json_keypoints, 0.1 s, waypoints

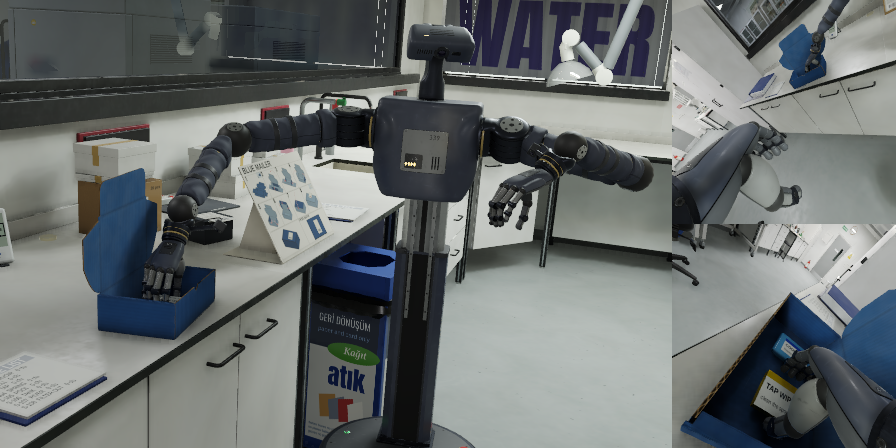R 634 -509 20, 5 0 -100, 100 5 5, 69, tips 15 3 124, 21 86 126, 4 86 125, -12 87 121, -28 89 109. L 470 233 252, 10 -15 -98, -56 81 -18, 54, tips 15 -12 124, 21 -81 126, 4 -82 126, -12 -82 122, -28 -84 109. Base. Camera 2181 196 622, -95 -20 -23, -22 97 6
{"right": {"points": [627.7, -509.1, 139.5, 589.6, -511.3, 17.4, 678.1, -507.2, 21.9], "thumb": [15.1, 2.5, 124.0], "index": [21.1, 86.2, 125.6], "middle": [4.0, 86.3, 125.1], "ring": [-12.3, 86.6, 121.3], "little": [-27.8, 89.3, 109.2]}, "left": {"points": [457.9, 251.1, 370.1, 448.9, 263.6, 245.4, 490.5, 203.4, 258.5], "thumb": [15.1, -12.1, 124.3], "index": [20.9, -81.2, 125.6], "middle": [3.6, -81.7, 125.6], "ring": [-12.4, -81.6, 121.5], "little": [-27.5, -84.0, 109.1]}, "base": [0.0, 0.0, 0.000]}

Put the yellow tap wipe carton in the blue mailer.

{"right": {"points": [626.9, -510.1, 188.8, 590.1, -512.3, 66.7, 676.3, -508.3, 71.2], "thumb": [15.2, 5.8, 124.2], "index": [21.1, 86.4, 125.6], "middle": [4.0, 86.1, 125.1], "ring": [-12.3, 86.8, 121.3], "little": [-27.7, 89.3, 109.4]}, "left": {"points": [457.0, 252.0, 370.2, 448.2, 264.2, 245.6, 489.5, 204.5, 258.6], "thumb": [15.2, -11.8, 124.2], "index": [20.9, -80.2, 125.8], "middle": [3.5, -81.7, 125.6], "ring": [-12.4, -81.6, 121.4], "little": [-27.5, -84.2, 109.1]}, "base": [0.0, 0.0, 0.001]}
